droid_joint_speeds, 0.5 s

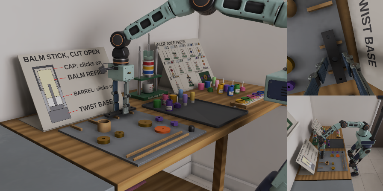R joints -14 73 11 48 -13 59 -66, 666 220 42, 0 0 -100, 100 0 0, 44. Torso joints 384. Base. Camera -271 1115 441, 65 -72 -26, -74 -67 1

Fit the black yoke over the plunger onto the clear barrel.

[0.00, 0.01, 0.00, -0.02, 0.00, 0.01, -0.01, 0.81, 0.000, 0.000, 0.000, 0.000]
